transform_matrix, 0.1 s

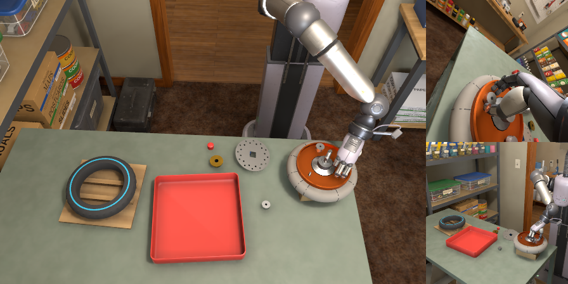R 591 44 122, 0 0 -100, 84 -54 0, 29, tips 12 18 104, 20 60 105, 5 60 105, -8 34 55. Base. Camera 1129 -300 984, -58 -3 -81, -5 100 0
matrix: 0.543 0.840 0.000 0.591 0.840 -0.543 0.003 0.044 0.003 -0.002 -1.000 0.122; gripper: 0.029; thumb: 0.012 0.018 0.104; index: 0.020 0.060 0.105; middle: 0.005 0.060 0.105; ring: -0.008 0.034 0.055
base: 0.000 0.000 0.000

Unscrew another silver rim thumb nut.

matrix: 0.894 0.448 0.001 0.589 0.448 -0.894 0.003 0.046 0.002 -0.002 -1.000 0.122; gripper: 0.023; thumb: 0.012 0.018 0.105; index: 0.020 0.056 0.105; middle: 0.005 0.055 0.105; ring: -0.008 0.034 0.056
